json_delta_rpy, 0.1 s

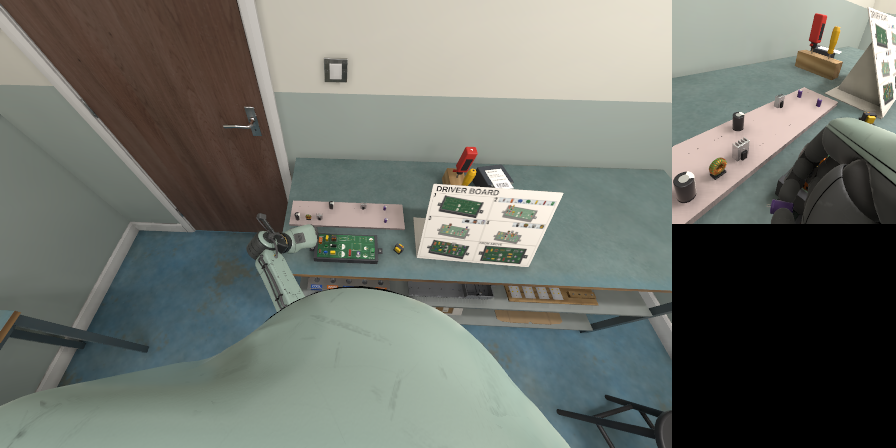R 558 255 62, 37 20 -91, 51 -86 2, 0, tips 23 41 128, 25 67 131, 8 53 80, -13 50 71. Base. Camera 97 16 936, 52 12 -84, 23 -97 0

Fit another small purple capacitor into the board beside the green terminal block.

{"arm": {"position": {"x": 2.8, "y": -9.3, "z": 0.1}, "rotation": {"roll": -1.5, "pitch": 1.8, "yaw": 3.8}, "index": {"index_x": -0.2, "index_y": -0.9, "index_z": -0.8}, "middle": {"middle_x": 0.0, "middle_y": 0.0, "middle_z": -1.4}, "ring": {"ring_x": 0.0, "ring_y": 1.0, "ring_z": -0.9}}}
